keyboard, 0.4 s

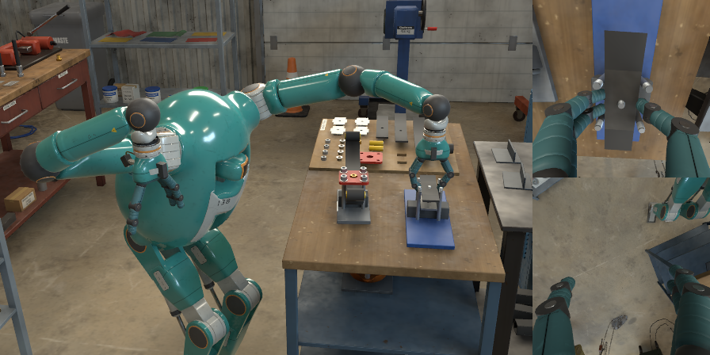R -273 655 1267, 0 100 0, 54 0 84, 126, tips 0 -75 146, 12 74 147, -12 74 147. L 434 782 1628, -1 100 1, 99 1 -16, 39, tips 0 28 145, 12 -28 147, -12 -28 147. Base. Camera 886, -1 41 91, 100 4 0

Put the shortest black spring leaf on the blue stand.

L> f5 i1 x15
